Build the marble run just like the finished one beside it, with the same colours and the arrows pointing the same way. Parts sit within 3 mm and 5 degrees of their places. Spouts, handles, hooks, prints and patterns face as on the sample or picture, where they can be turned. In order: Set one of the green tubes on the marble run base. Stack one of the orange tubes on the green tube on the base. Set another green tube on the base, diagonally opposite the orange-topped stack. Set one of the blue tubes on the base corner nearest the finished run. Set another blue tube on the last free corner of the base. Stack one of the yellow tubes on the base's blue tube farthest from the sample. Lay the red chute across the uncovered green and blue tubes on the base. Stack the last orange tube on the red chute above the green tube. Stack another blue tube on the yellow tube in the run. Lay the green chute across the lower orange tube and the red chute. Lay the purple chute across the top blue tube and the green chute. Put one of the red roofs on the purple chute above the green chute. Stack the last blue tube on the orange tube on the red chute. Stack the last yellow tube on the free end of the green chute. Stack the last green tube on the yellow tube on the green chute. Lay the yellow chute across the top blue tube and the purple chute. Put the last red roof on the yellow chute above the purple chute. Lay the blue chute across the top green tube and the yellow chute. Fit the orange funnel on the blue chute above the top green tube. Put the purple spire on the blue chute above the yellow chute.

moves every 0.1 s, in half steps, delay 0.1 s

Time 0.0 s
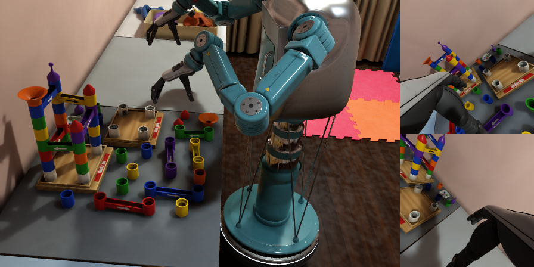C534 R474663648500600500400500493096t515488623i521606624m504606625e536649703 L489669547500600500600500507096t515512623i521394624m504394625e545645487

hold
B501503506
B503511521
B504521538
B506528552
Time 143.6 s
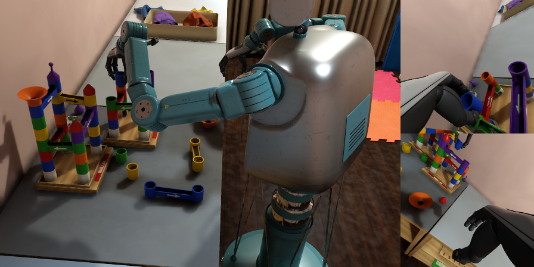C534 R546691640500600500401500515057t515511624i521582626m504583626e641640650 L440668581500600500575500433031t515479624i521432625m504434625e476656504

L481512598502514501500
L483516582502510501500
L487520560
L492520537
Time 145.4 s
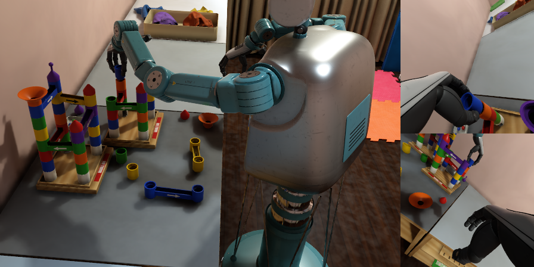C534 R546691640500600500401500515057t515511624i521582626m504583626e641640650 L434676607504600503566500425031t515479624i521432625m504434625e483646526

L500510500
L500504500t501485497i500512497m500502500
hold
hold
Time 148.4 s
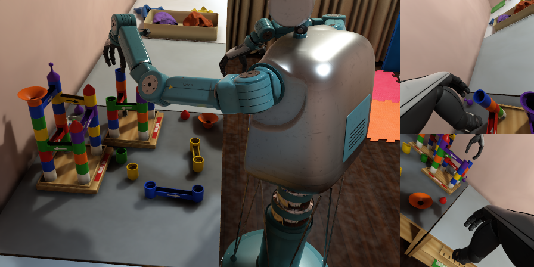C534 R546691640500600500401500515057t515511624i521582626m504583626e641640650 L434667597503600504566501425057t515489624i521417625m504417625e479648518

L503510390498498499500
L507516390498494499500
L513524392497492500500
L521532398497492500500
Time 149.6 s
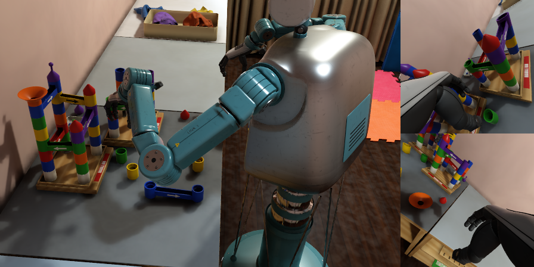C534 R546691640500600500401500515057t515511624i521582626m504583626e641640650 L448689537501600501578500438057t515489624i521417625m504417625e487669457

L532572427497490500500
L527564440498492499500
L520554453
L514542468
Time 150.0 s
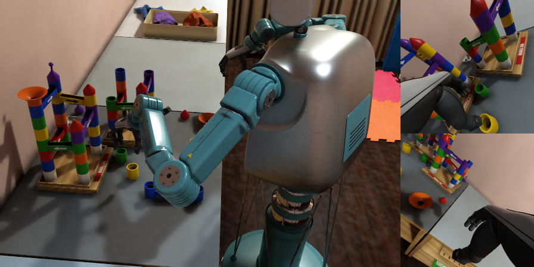C534 R546691640500600500401500515057t515511624i521582626m504583626e641640650 L454703522500600500583500444057t515489624i521417625m504417625e499668440

L507530480
L503516492
L502510497
hold
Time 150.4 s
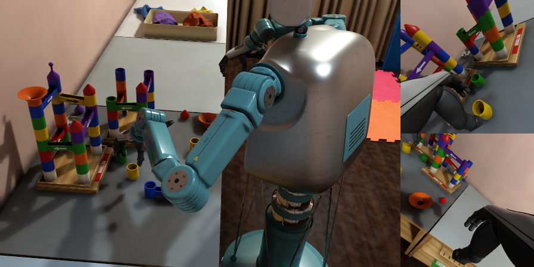C534 R546691640500600500401500515057t515511624i521582626m504583626e641640650 L456710517500600500583500444057t515489624i521417625m504417625e503667435

hold
hold
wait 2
L502516501499498502500t500493500i500505500m501504500
L502534501
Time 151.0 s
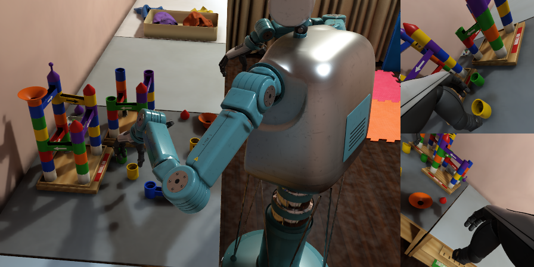C534 R546691640500600500401500515057t515511624i521582626m504583626e641640650 L457711517500600500583500444057t515489624i521417625m504417625e503667435

L502544501i500505500m500504500
L502542501t500496500i500505500m500504500
L500534500t500496500i500505500m500504500
L500526500i500505500m500504500
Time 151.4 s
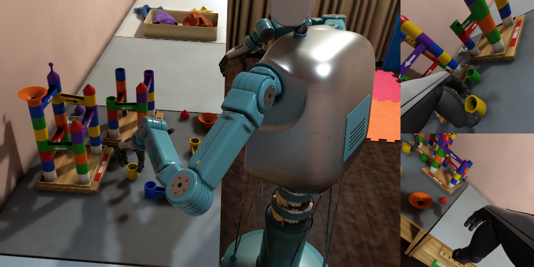C534 R546691640500600500401500515057t515511624i521582626m504583626e641640650 L457719517500600499584500445045t515483624i521423625m504421625e506671436

L500516500t500497500i500505500m500504501
Lt500497500i500505500m500504501
Lt500497500i500505500m500504500
Lt500501500i500501500m500505500
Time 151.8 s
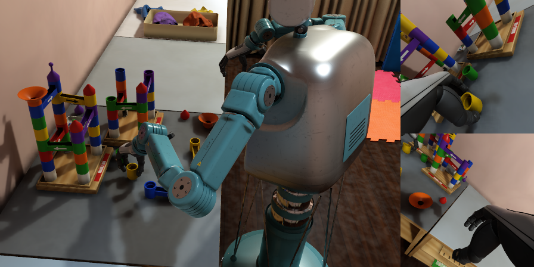C534 R546691640500600500401500515057t515511624i521582626m504583626e641640650 L457722517500600500583500445036t515479624i521429626m504426626e507673437

Lm500506500
hold
Lm500505500
L500490500t500497500i500502500m500501500
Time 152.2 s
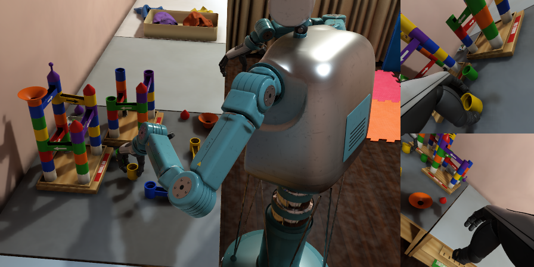C534 R546691640500600500401500515057t515511624i521582626m504583626e641640650 L457722517500600500584500445034t515481624i521430626m504432626e507673437

L500468500t500491499i499505499m500502499
L498444506i499505499
L494424518i500505499
L487418538t501491498i500506498m500503498
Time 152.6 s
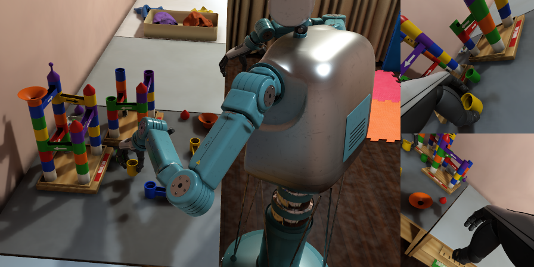C534 R546691640500600500401500515057t515511624i521582626m504583626e641640650 L457716517500600499584500445032t515479624i521431625m504433626e505671436

L480424560t501489498i500507498m500504498
L478430573
L477430578
L474430578
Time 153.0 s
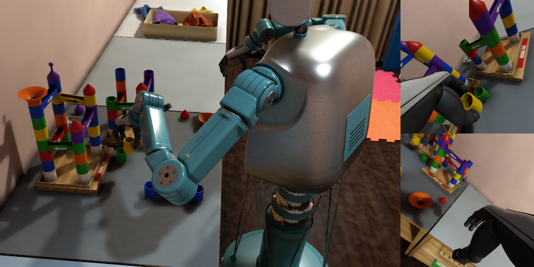C534 R546691640500600500401500515057t515511624i521582626m504583626e641640650 L453700528500600499584500445031t515479624i521432625m504433625e495672448

L470430577
L464432575502498501500
L460438577
L454444581
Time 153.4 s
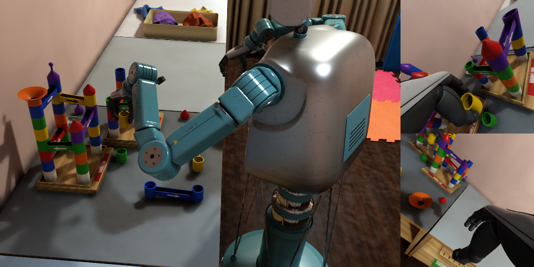C534 R546691640500600500401500515057t515511624i521582626m504583626e641640650 L447685545500600499584500445031t515479624i521432625m504433625e484671469

L450450583
L454458575t501489498
L460470563502502501500t501487497i499508498
L468482549t501485497i499509498m500504499
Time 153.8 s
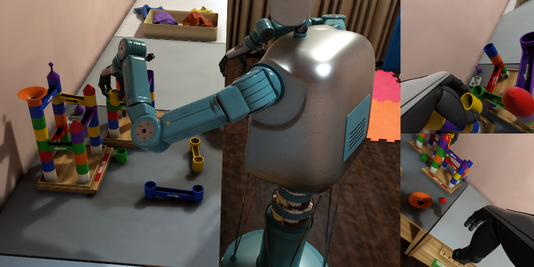C534 R546691640500600500401500515057t515511624i521582626m504583626e641640650 L437675561500600499584500446031t515479624i521432625m504433625e477664489

L478496533m500505499
L486502519t501488498i500508498m500504499
L494506508t501490498i500507498
Lm501503499
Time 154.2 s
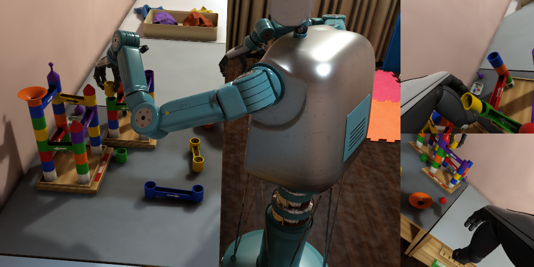C534 R546691640500600500401500515057t515511624i521582626m504583626e641640650 L432673569500600500584500445031t515478624i521432625m504433625e477660497

hold
Lt500490498i500506499
L500500500
hold
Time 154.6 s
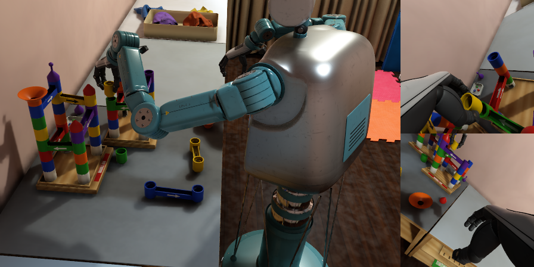C534 R546691640500600500401500515057t515511624i521582626m504583626e641640650 L432673569500600500584500445031t515479624i521432625m504433625e477660497

hold
L500504500502500497500
L500508500505500494500
L500514500
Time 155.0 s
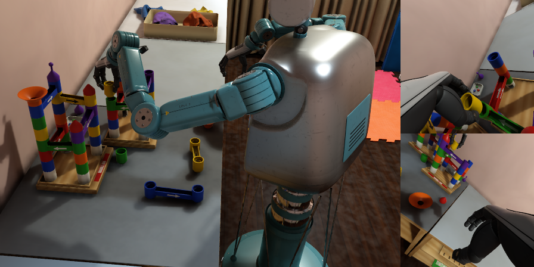C534 R546691640500600500401500515057t515511624i521582626m504583626e641640650 L432673570500600501584500445031t515479624i522432625m504433625e477661497

L501516498502500497500
L500518500
L500516500
hold
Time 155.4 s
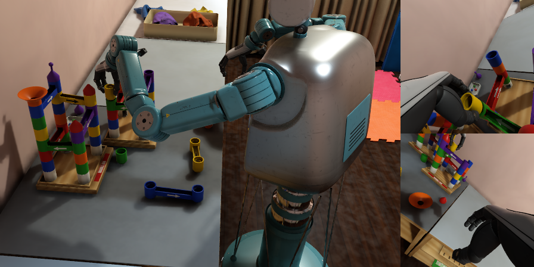C534 R546691640500600500401500515057t515511624i521582626m504583626e641640650 L432677570503600503584499445031t515479624i522432625m504433625e477662496

hold
L500504500t502488498i499508498m500504499
Lt502487498i499509498m500505499
L500504500t502485497i499510498m500505498
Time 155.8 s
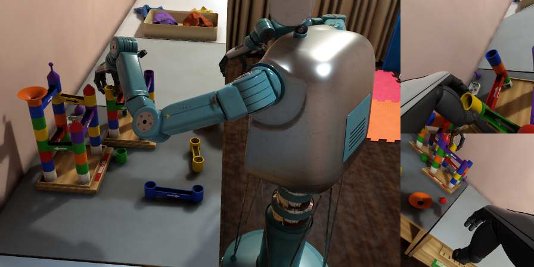C534 R546691640500600500401500515057t515511624i521582626m504583626e641640650 L432678570503600503584499445031t515479624i521432625m504433625e478663496

L500506500t503476494i499515496m500508497
L500512500t504468490i499520493m500511496
L500516497t504468489i499520493
L501520496t503466488i499522492m501512496
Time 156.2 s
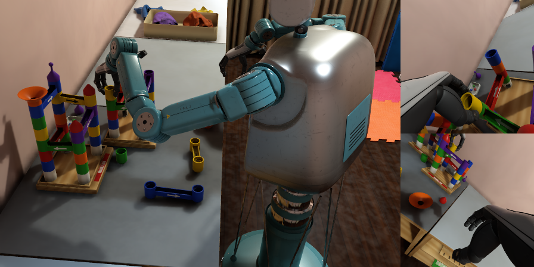C534 R546691640500600500401500515057t515511624i521582626m504583626e641640650 L432678570503600503584499445030t515478624i521432625m504434625e478663496

L501522496
L502526497
L502528497
hold
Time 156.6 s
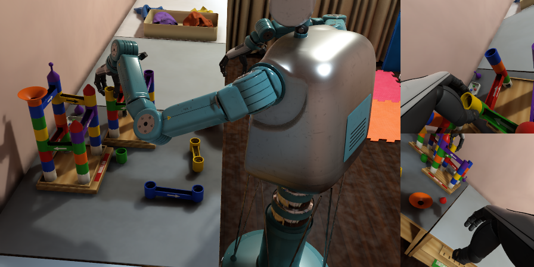C534 R546691640500600500401500515057t515511624i521582626m504583626e641640650 L432679569502600504584501445029t515477624i521432625m504434625e478664495

hold
L501514498t501483496i499512497m500506498
L500504500t500500501i500501500m500501500
L500502500t500501500i500499500m500499500
Lt500501500i500498500m500498500
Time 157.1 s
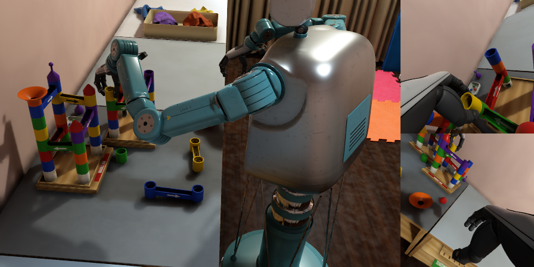C534 R546691640500600500401500515057t515511624i521582626m504583626e641640650 L432679569503600503584500445031t515479624i521432625m504433625e478664495

Lt500501499i500498500m500498500
Lt500502500i500498500m500497500
Lt500507500i500492500m500490500
L500496500t500510500i500487500m500486500
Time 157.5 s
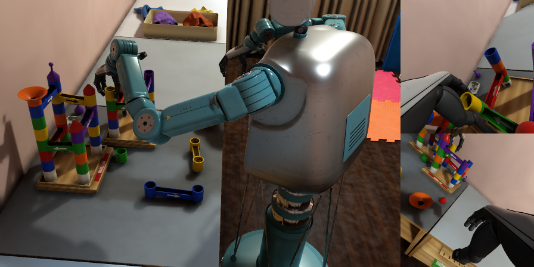C534 R546691640500600500401500515057t515511624i521582626m504583626e641640650 L432679569503600503584499445035t515480624i521429625m504431625e478664495

L499478502t500508500i500490500
L500456500t500504500
L510438487500502500500
L520432467500506500500
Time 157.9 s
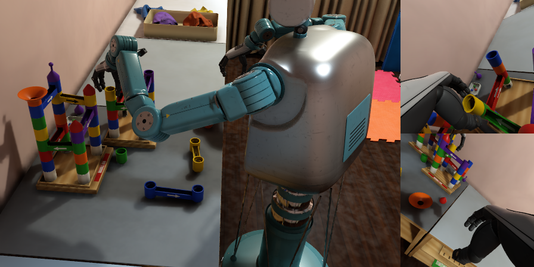C534 R546691640500600500401500515057t515511624i521582626m504583626e641640650 L432675569503600503584499445057t515489624i521418625m504417625e477662496

L536456439499516502500
L547490418499528502500
L550524413497534500500e512526394
L546542419497538500500e522526394
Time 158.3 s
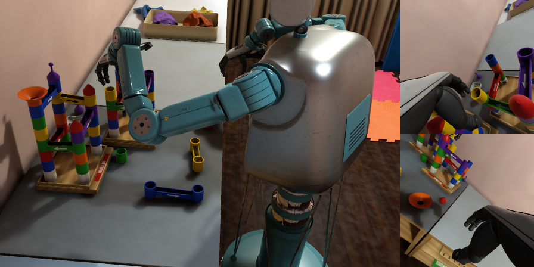C534 R546691640500600500401500515057t515511624i521582626m504583626e641640650 L439666558502600502577500436057t515490624i521417625m504417625e476661487

L533562440497540500500
L516578462498540499500
L500588477498540499500
L492588484499538502500
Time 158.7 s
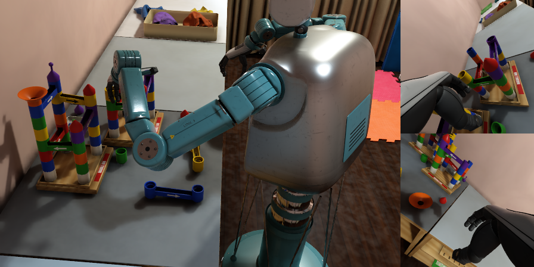C534 R546691640500600500401500515057t515511624i521582626m504583626e641640650 L446678545501600500556500417057t515490624i521417625m504417625e481667468

L491592478499538502500
L495594474499538502500
L496586475502532501500
L499574482502522501500
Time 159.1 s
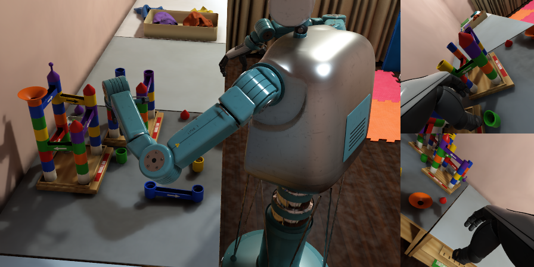C534 R546691640500600500401500515057t515511624i521582626m504583626e641640650 L444697540501600499531499405057t515490624i521417625m504417625e487671461

L500554490499512502500
L501538496
L501522498
hold
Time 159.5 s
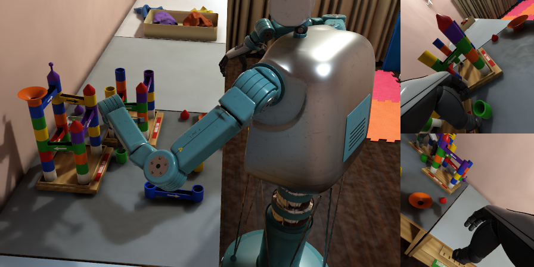C534 R546691640500600500401500515057t515511624i521582626m504583626e641640650 L444709538500600500520500402057t515490624i521417625m504417625e490673459

L500502500
hold
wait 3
L500518500501500498500t500493500i500505500m500505500
L500536500
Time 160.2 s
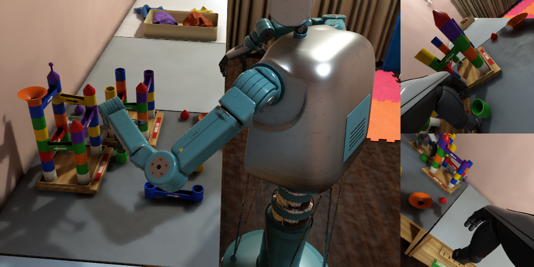C534 R546691640500600500401500515057t515511624i521582626m504583626e641640650 L444710538500600499520499402057t515490624i521417625m504417625e490674459

L500546500i500505500m500505500
L500544500t500496500i500505500m500505500
L500536500t500496500i500505500m500505500
L500526500i500505500m500505500
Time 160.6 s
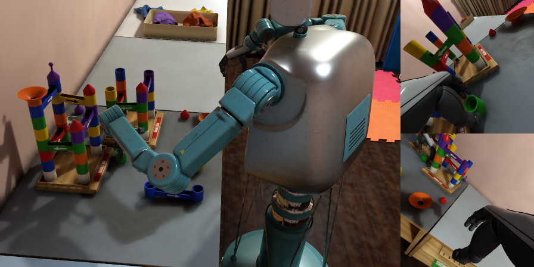C534 R546691640500600500401500515057t515511624i521582626m504583626e641640650 L444719538500600500520500402045t515483624i521423625m504423625e492676459

L500514500t500496500i500505500m500505500
L500506500t500496500i500505500m500505500
Lt500496500i500505500m500505500
Lt500501500i500501500m500505500
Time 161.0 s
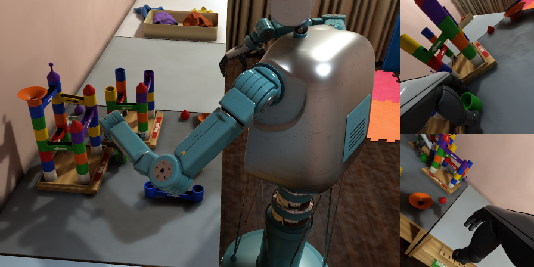C534 R546691640500600500401500515057t515511624i521582626m504583626e641640650 L444722538500600500520500402035t515479624i521429626m504429625e493678460

Lm500505500
Lt500496499i500504499m500501499
Lt501488498i499507498m500501499
L500490500t500489498i499506499m500500499
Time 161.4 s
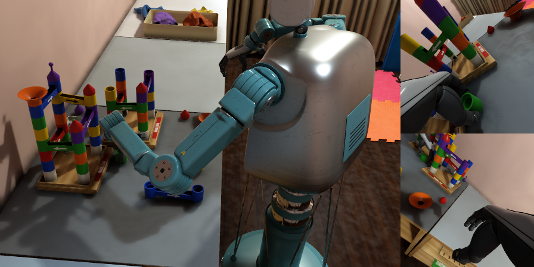C534 R546691640500600500401500515057t515511624i521582626m504583626e641640650 L444722538500600500520500402034t515480625i521430626m504433626e493678460

L500470500t501489498m500502499
L500444503t501489498i500507498
L502424507t501488498i500509498m500504499
L502414514
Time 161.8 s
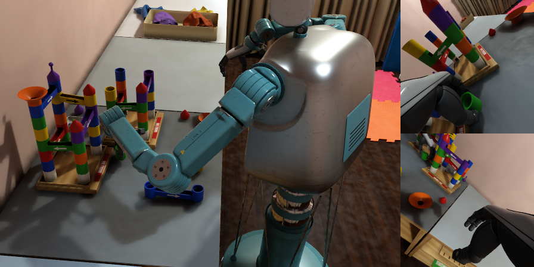C534 R546691640500600500401500515057t515511624i521582626m504583626e641640650 L444716538500600500520500402032t515478624i521430626m504432625e491676459

L500408523
L498406529t501487498
L494404531
L487404528t501487497i499509498
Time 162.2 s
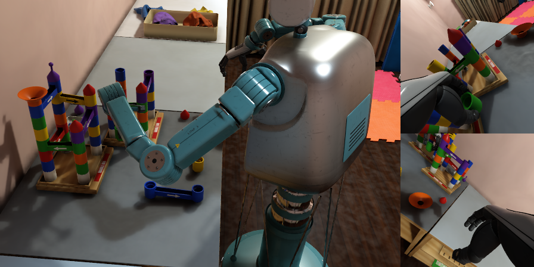C534 R546691640500600500401500515057t515511624i521582626m504583626e641640650 L444697542500600500520500402031t515478624i521431625m504432625e486670462

L479406522i499510498
L471410526t501486497m501504499
L467416538
L466426555
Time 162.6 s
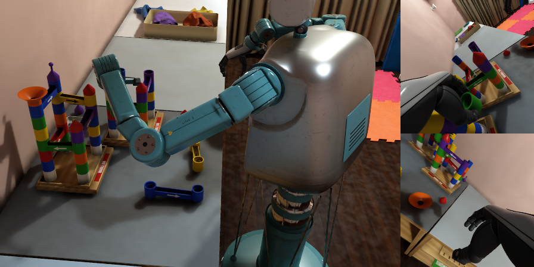C534 R546691640500600500401500515057t515511624i521582626m504583626e641640650 L441680547500600500520500402031t515478624i521431626m503432625e478662472

L470440570i500511497
L476454575502500501500t501484496i500512497m500505498
L482470567
L486486552i499511497
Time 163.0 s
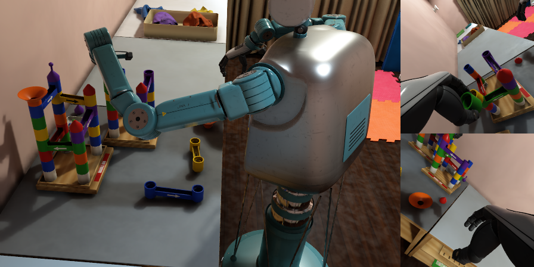C534 R546691640500600500401500515057t515511624i521582626m504583626e641640650 L434664561501600500520500402031t515477624i521431626m504432625e472653488

L491500536
L496506522
L498506509
hold
